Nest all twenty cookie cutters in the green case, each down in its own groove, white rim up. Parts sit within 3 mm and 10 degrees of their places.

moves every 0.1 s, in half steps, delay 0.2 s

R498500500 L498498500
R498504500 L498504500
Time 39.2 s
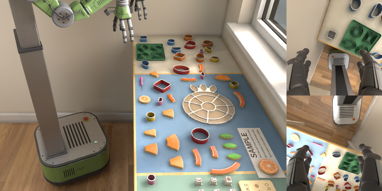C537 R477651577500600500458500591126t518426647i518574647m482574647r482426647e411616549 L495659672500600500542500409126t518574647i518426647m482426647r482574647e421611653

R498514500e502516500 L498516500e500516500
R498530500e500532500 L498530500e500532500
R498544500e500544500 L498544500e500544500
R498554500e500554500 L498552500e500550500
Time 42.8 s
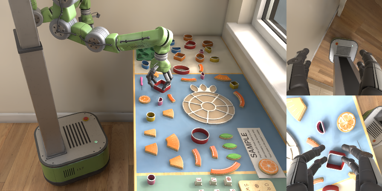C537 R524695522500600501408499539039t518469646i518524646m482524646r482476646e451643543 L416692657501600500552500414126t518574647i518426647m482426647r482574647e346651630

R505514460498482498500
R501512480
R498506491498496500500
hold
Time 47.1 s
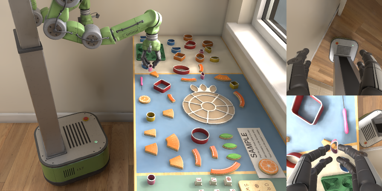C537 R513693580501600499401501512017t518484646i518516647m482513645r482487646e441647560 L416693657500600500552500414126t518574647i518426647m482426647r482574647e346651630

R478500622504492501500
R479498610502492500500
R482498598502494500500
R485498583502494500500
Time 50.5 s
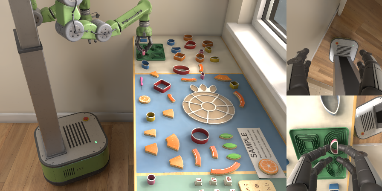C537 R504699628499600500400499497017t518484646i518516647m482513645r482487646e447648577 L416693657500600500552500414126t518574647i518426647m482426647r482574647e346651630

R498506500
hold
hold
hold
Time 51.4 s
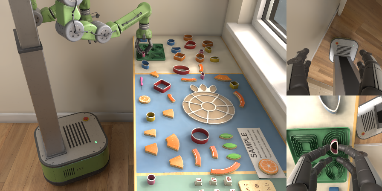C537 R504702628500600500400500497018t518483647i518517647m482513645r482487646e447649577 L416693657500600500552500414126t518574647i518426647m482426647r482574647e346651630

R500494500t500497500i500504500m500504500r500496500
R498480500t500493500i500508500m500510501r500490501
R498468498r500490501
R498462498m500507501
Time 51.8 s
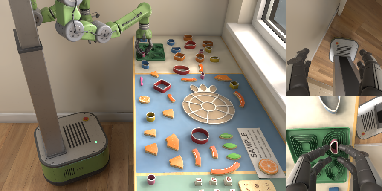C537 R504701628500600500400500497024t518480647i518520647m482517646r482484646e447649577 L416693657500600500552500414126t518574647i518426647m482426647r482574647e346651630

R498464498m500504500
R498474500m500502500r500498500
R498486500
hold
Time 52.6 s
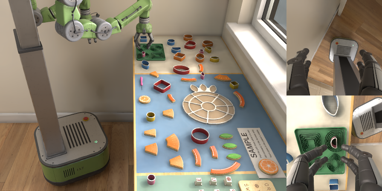C537 R504693628500600500400500497036t518475647i518526647m482525646r482474646e448645578 L416693657500600500552500414126t518574647i518426647m482426647r482574647e346651630

B523487515
B535481522
B545475528
R513506499 B552472532
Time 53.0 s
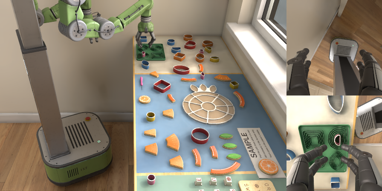C537 R511692632500600500400500493036t518475647i518526647m482525646r482474646e458645580 L421692657501600500555499417126t518574647i518426647m482426647r482574647e354651628

B556470535
B556470536
B553471534
B548474531
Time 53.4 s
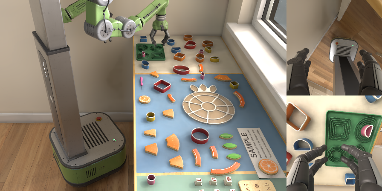C537 R534693643499600500401499484036t518475647i518526647m482525646r482474646e484645586 L442693660500600500563500422126t518574647i518426647m482426647r482574647e376651624

B541478526
B530484519
B518490512
hold
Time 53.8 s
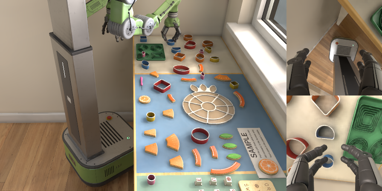C537 R550693654499600500403499476036t518475647i518526647m482525646r482474646e504645593 L457693664500600500569500428126t518574647i518426647m482426647r482574647e393651623

hold
hold
hold
hold
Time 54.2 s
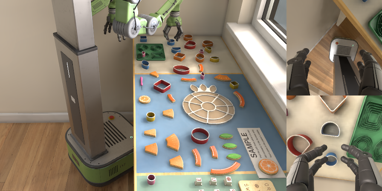C537 R549692655500600500403500475036t518475647i518526647m482525646r482474646e506645594 L456692664500600500570500428126t518574647i518426647m482426647r482574647e395651623

L506500501
hold
hold
hold
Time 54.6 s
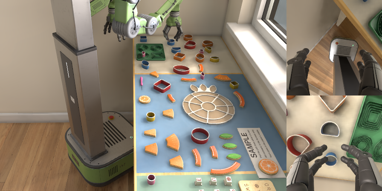C537 R550693656499600500403499475036t518475647i518526647m482525646r482474646e506645594 L457693664500600500570500428126t518574647i518426647m482426647r482574647e395651623

hold
R510504494500494500500
R525508489500486500500
R545508482500478500500
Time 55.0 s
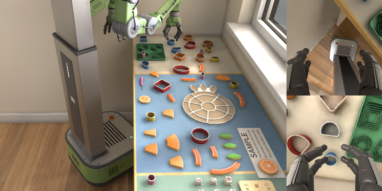C537 R551693655500600500404500474036t518475647i518526647m482525646r482474646e506645594 L457693664500600500570500428126t518574647i518426647m482426647r482574647e395651623

R563506475500472500500
R579504467500468500500
R590500463502468498500
R597498461502468498500
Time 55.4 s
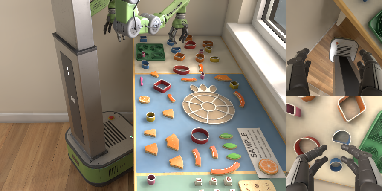C537 R563695650499600499410499456036t518475647i518526647m482525646r482474646e512643595 L457693664500600500570500428126t518574647i518426647m482426647r482574647e395651623

R595500460500468498500
R586502464500468498500
R573506469500470498500
R550512479500476498500
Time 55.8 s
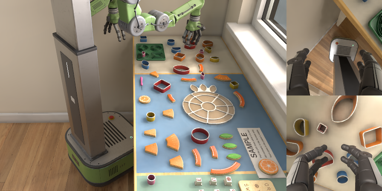C537 R583695643499600500423499436036t518475647i518526647m482525646r482474646e524639595 L457692664500600500570500428126t518574647i518426647m482426647r482574647e395651623

R532514487500482498500
R516512491500490498500
R507504495500496498500
R500502498
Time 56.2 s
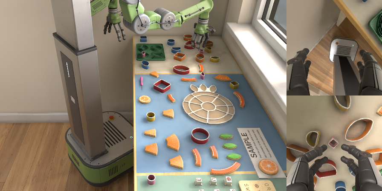C537 R592698640499600500433499426036t518475647i518526647m482525646r482474646e529638595 L457692664500600500570500428126t518574647i518426647m482426647r482574647e395651623

hold
hold
hold
R496514499
R496526499500500498500
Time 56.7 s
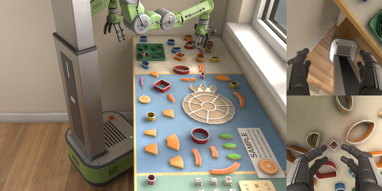C537 R592698640500600500433500426036t518475647i518526647m482525646r482474646e529638595 L457693664500600500570500428126t518574647i518426647m482426647r482574647e395651623

R496524499
R498512500
hold
hold
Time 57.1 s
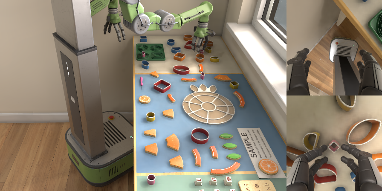C537 R592703640500600500433500426036t518475647i518526647m482525646r482474646e528640595 L457692664500600500570500428126t518574647i518426647m482426647r482574647e395651623

hold
R498500498t500505500i500495500m500495500r500505500
hold
Rt500505500i500495500
Rt500501500
Rt500502499i500497498m500498499r500502499
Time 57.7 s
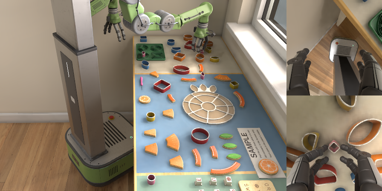C537 R592703639500600500433500426028t518479647i518523647m482522646r482478646e528640595 L457692664500600500570500428126t518574647i518426647m482426647r482574647e395651623

Rt500503499i500496498m500497499r500503499
R498496500i500496499
R498490500m500499500r500501500
R498476500
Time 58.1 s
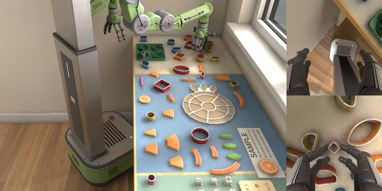C537 R592703639500600500433500426027t518479646i518522646m482519646r482481646e528640595 L457693664500600500570500428126t518574647i518426647m482426647r482574647e395651623

R498464500
R486460497500500502500
R471466493
R449474490
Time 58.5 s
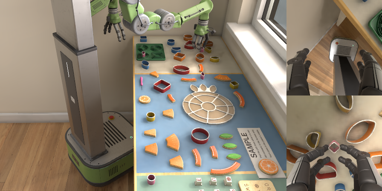C537 R591697639500600500433500426027t518479646i518522647m482518646r482481646e528638595 L457693664500600500570500428126t518574647i518426647m482426647r482574647e395651623

R427482487
R405490484
R391496483500502500500
R377498480
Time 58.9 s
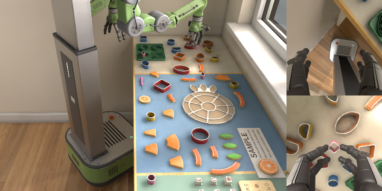C537 R577693637500600500433501426027t518479646i518522647m482518646r482481646e516641589 L457693664500600500570500428126t518574647i518426647m482426647r482574647e395651623

R372500479
R373500479
R381500481
R391502483
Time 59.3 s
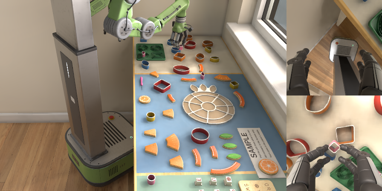C537 R551693633501600501433501426027t518479646i518522647m482518646r482481646e498646578 L457693664500600500570500428126t518574647i518426647m482426647r482574647e395651623

R405502484
R421502488499502504500
R435502489
R451502491
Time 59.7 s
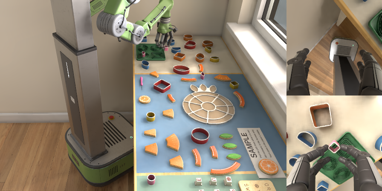C537 R531693630501600501432501427027t518479646i518522647m482518646r482481646e487647568 L457692664500600500570500428126t518574647i518426647m482426647r482574647e395651623

R464502494
R476504497
R484506496
R492506498
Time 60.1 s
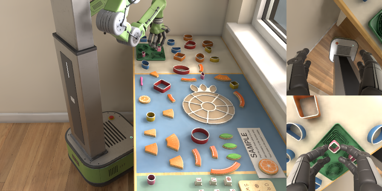C537 R523693628500600500432500427027t518479646i518522647m482518646r482481646e484648564 L457692664500600500570500428126t518574647i518426647m482426647r482574647e395651623

R496504499
hold
hold
hold
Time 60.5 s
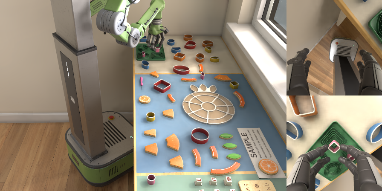C537 R522694628500600500432500427027t518479646i518522647m482518646r482481646e484648563 L457692664500600500570500428126t518574647i518426647m482426647r482574647e395651623

hold
hold
hold
hold
R500500502
hold
R500500500
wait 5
R502508500
R502518500
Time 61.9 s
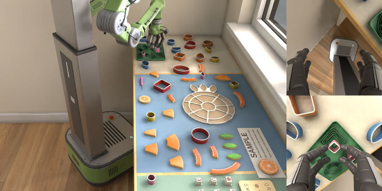C537 R522694628500600500432500427027t518479646i518522647m482518646r482481646e484648564 L457692664500600500570500428126t518574647i518426647m482426647r482574647e395651623

R502524498
R500526498
R500522500500500498500
R500516500
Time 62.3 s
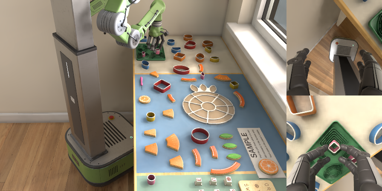C537 R522699628500600500432500427027t518479646i518522647m482518646r482481646e484651563 L457692664500600500570500428126t518574647i518426647m482426647r482574647e395651623

R500508500
R500506498
hold
hold
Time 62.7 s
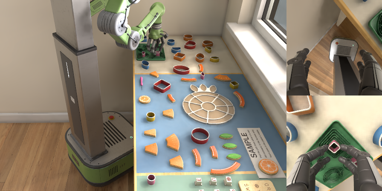C537 R522701628500600500432500427027t518479646i518522647m482518646r482481646e484652563 L457692664500600500570500428126t518574647i518426647m482426647r482574647e395651623

hold
R498502500t500501500i500498500
R498504500t501500500i500499500
Rt500499500i500501500m500501500r500499500
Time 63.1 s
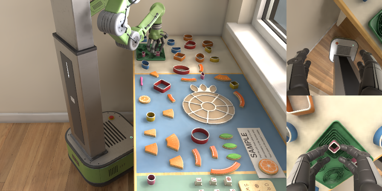C537 R522702628500600500432500427027t518479647i518522647m482518646r482481646e484652563 L457692664500600500570500428126t518574647i518426647m482426647r482574647e395651623

R500500500t500498500i500502500m500502500r500498500
R500498500t500498500i500503500m500503500r500497500
R500494500t500497500i500503500m500504500r500496500
R500482500t500492500i500508500m500510501r500491501
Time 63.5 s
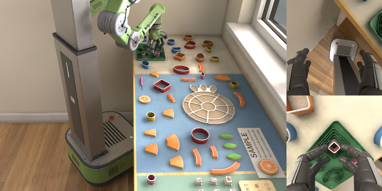C537 R522702628500600500432500427031t519477647i518524647m482520646r482479646e484652563 L457692664500600500570500428126t518574647i518426647m482426647r482574647e395651623

R502470498500502500500t500492500m500510501r500490501
R512470501500504500500
R526478504500506500500m500504500
R547486509500508500500
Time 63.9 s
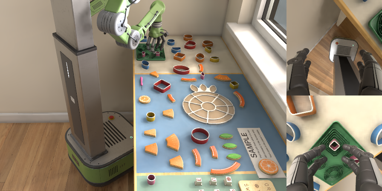C537 R523697628500600500431501428046t519469647i518531647m482530647r482470647e484650564 L457692664500600500570500428126t518574647i518426647m482426647r482574647e395651623

R567490513500510500500
R588494518500512500500
R604496520500514500500
R616498521500514500500
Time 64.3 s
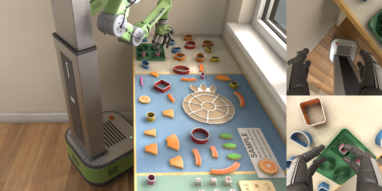C537 R537695631500600500426500433048t519468647i518532647m482531647r482469647e490649572 L457692664500600500570500428126t518574647i518426647m482426647r482574647e395651623

R622498524500512498500
R626498525500512498500
R628498523500512498500
R628498523500514498500
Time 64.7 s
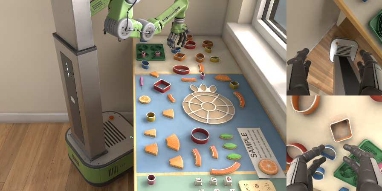C537 R562695636499600500420499440048t519468647i518532647m482532647r482469647e507646585 L457692664500600500570500428126t518574647i518426647m482426647r482574647e395651623

R626498523501514496500
R618498523501514496500
R610498521501512496500
R594502518503512497500
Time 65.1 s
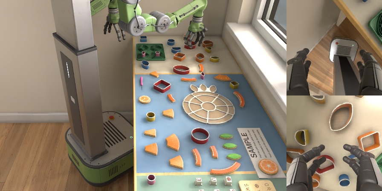C537 R588695641498600499414498448048t519468647i518532647m482532647r482469647e527639596 L457693664500600500570500428126t518574647i518426647m482426647r482574647e395651623

R578508516503512497500
R555514511500510498500
R535514508500508498500
R517512506
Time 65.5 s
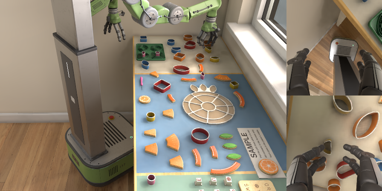C537 R605696644498600499411498455048t519468647i518532647m482532647r482469647e542630602 L457692664500600500570500428126t518574647i518426647m482426647r482574647e395651623

R508506502
R502502500
hold
hold
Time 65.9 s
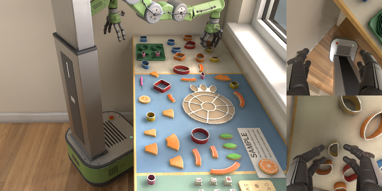C537 R608698645499600500410499457048t519468647i518532647m482532647r482469647e544629603 L457692664500600500570500428126t518574647i518426647m482426647r482574647e395651623

hold
hold
hold
R496498499
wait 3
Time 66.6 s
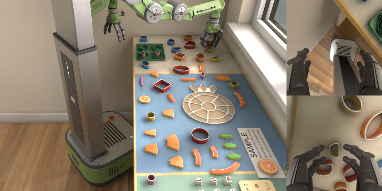C537 R608698645499600500410499457048t519468647i518532647m482532647r482469647e544629603 L457692664500600500570500428126t518574647i518426647m482426647r482574647e395651623

R497512497500502498500t500506500i500494500m500495500r500506500
R495526495t500512500i500488500m500489500r500511500
R495524495t500512500i500487500m500488500r500512500
R498512498t500502499i500497499m500498499r500502499
Rt500504499i500494498m500495499r500506499
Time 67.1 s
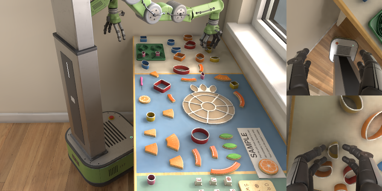C537 R607702645500600500409500458032t519477647i518524647m482525647r482476647e543631603 L457692664500600500570500428126t518574647i518426647m482426647r482574647e395651623

Rt500503500i500497500m500498500r500503500
Ri500496500m500497500
Rt500499500i500501500m500500501r500499500
Rt500502499i500496499m500497499r500504499
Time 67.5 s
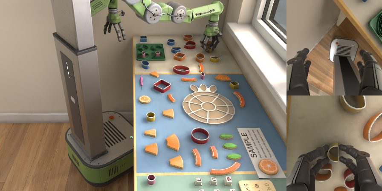C537 R608703645500600500409500458022t519481647i518519647m482520646r482481647e543631603 L457692664500600500570500428126t518574647i518426647m482426647r482574647e395651623

hold
R498496500t500503499m500496499
R498488500
R498474500
R496462499
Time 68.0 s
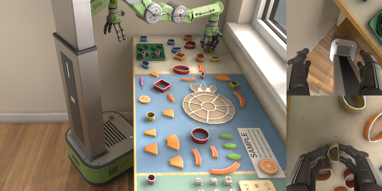C537 R608703645500600500409500458021t519481646i518518646m482520646r482481646e543631603 L457692664500600500570500428126t518574647i518426647m482426647r482574647e395651623

R486460497500502500500
R471468493500504500500
R451476489500506500500
R432482484500508500500
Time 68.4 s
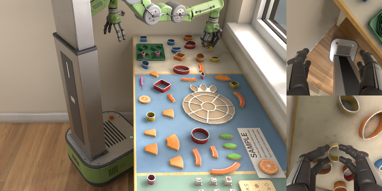C537 R606696644500600500409500459021t519482646i518518646m482520646r482481646e540632601 L457693664500600500570500428126t518574647i518426647m482426647r482574647e395651623

R412490482500510502500
R396496478500510502500
R384500478500510502500
R378500476500510502500
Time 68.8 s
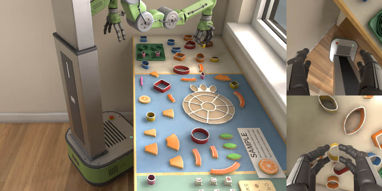C537 R591693641501600500407501465021t519482646i518518646m482520646r482481646e526641595 L457693664500600500570500428126t518574647i518426647m482426647r482574647e395651623

R374500475498510502500
R375500473498510502500
R377502474500510502500
R375502473499510504500
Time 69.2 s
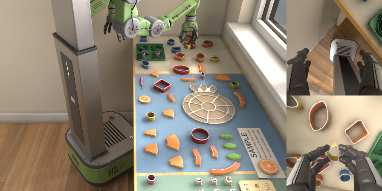C537 R566692636502600500404502471021t519482646i518518646m482520646r482481646e506648584 L457693664500600500570500428126t518574647i518426647m482426647r482574647e395651623

R375502473499510504500
R376502476500510502500
R382502477498510502500e440504439
R388502476497512503500e452500440
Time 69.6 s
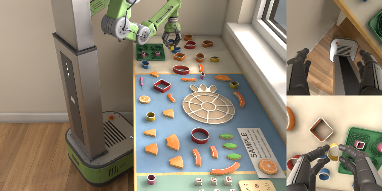C537 R540692631501600501402501478021t519482646i518518646m482520646r482481646e490652572 L457693664500600500570500428126t518574647i518426647m482426647r482574647e395651623

R400502479499512504500e464500444
R410502481500510502500
R425502485500510502500
R440502486500510502500
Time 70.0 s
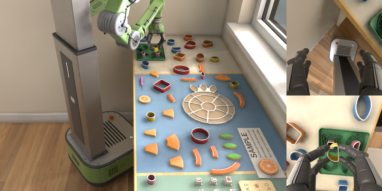C537 R518692626501600501401501486021t519482646i518518646m482520646r482481646e482652560 L457693664500600500570500428126t518574647i518426647m482426647r482574647e395651623

R455502490500510502500
R467502492500510502500
R478504497500508502500
R484506498500506502500
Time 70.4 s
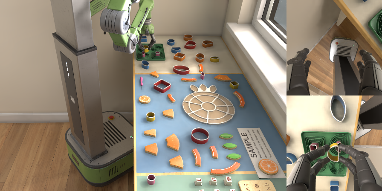C537 R506692624501600500400501494021t519482646i518518646m482520646r482481646e481653554 L457692664500600500570500428126t518574647i518426647m482426647r482574647e395651623

R492508498
R496506499
hold
hold
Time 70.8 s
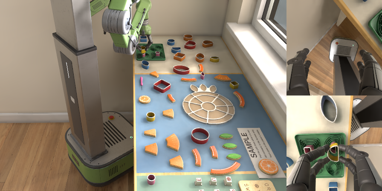C537 R503694623500600500400501497021t519482646i518518646m482520646r482481646e481654553 L457692664500600500570500428126t518574647i518426647m482426647r482574647e395651623

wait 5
R502502500
hold
hold
hold
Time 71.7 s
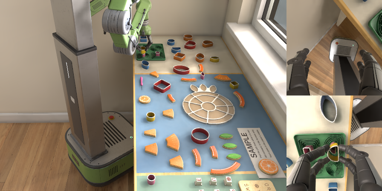C537 R503694623500600500400500497021t519482646i518518646m482520646r482481646e481654553 L457692664500600500570500428126t518574647i518426647m482426647r482574647e395651623

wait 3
R500506498500502500500
R502514498500506500500
R502522498
R502524500
R500522500
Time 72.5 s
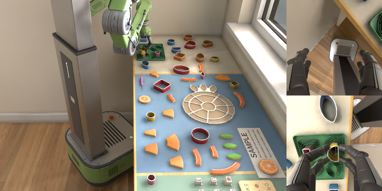C537 R504696623500600500400500500021t519482646i518518646m482520646r482481646e481656553 L457692664500600500570500428126t518574647i518426647m482426647r482574647e395651623

R500516500
R500510500
R500506498
hold
